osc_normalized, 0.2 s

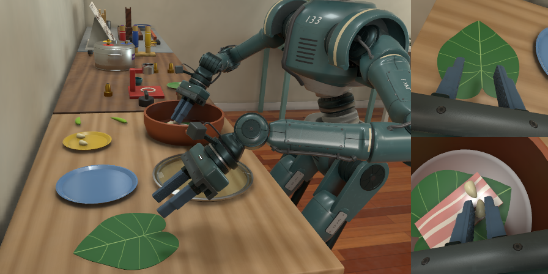R 439 -149 37, 55 23 -80, 37 -93 -1, 16. L 569 414 79, 78 3 -62, 4 -100 0, 42. Base. Camera 662 1028 466, -24 -89 -38, -97 24 5

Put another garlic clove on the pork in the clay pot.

[-0.001, 0.000, -0.002, 0.000, 0.000, 0.000, 0.44, 0.000, 0.000, 0.000, 0.000, 0.000, 0.000, 0.23, 0.000, 0.000, 0.000]
